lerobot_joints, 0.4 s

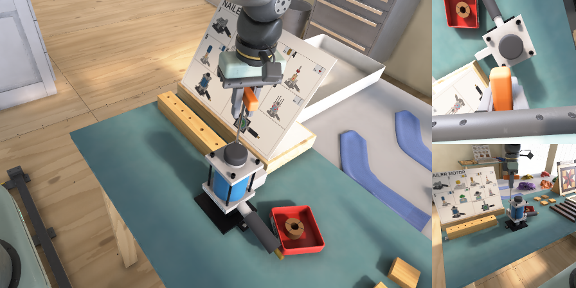R joints 5 25 3 94 -1 61 111, 569 -21 1091, 0 0 -100, -92 39 0, 19. Torso joints 575. Camera 200 -342 1474, 49 51 -71, 78 -62 9
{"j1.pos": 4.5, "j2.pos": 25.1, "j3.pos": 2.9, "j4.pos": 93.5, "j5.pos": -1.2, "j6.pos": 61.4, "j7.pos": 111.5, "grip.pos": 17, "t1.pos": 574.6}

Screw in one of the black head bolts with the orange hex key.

{"j1.pos": -2.8, "j2.pos": 25.3, "j3.pos": -6.9, "j4.pos": 93.3, "j5.pos": 3.6, "j6.pos": 61.5, "j7.pos": 160.8, "grip.pos": 0, "t1.pos": 574.1}
